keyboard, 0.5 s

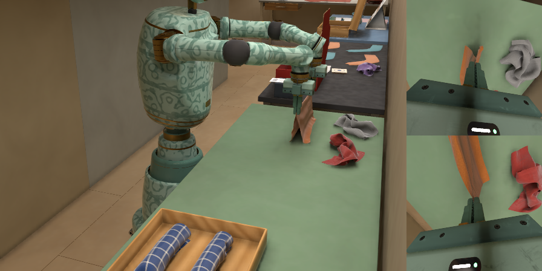R 358 579 1672, 0 100 0, 92 0 -38, 2. L 466 578 1920, 0 100 0, 91 0 -41, 2. Base. Camera 1512, 0 38 93, 100 0 0

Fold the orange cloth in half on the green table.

R> d12 r29 s5 q2 x1 L> d2 r30 q2
